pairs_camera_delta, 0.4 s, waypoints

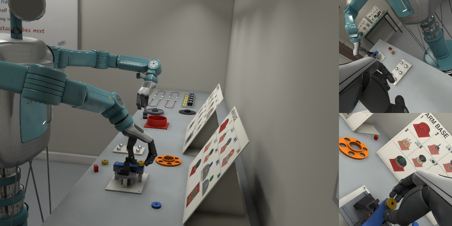R -100 165 1157, -7 97 23, 99 4 13, 28, tips 16 25 124, 23 69 126, 6 68 125. L -130 -16 1613, -7 97 24, 28 -21 94, 20, tips 17 -22 106, 17 -72 107, 6 -43 74. Base. Camera 533, 7 -97 -24

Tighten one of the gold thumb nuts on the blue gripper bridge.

R: position x=+1 y=+2 z=+0 rotation rx=+3.1 ry=-30.5 rz=-7.3 grip=-1 thumb thumb_x=-1 thumb_y=+0 thumb_z=+0 index index_x=+0 index_y=+0 index_z=+0 middle middle_x=+0 middle_y=+0 middle_z=+0 | L: position x=+0 y=+0 z=+0 grip=+1 thumb thumb_x=+0 thumb_y=+1 thumb_z=+0 index index_x=+0 index_y=+0 index_z=+0 middle middle_x=+0 middle_y=+0 middle_z=+0 | base forward=+0 left=+0 turn_left=+0.0
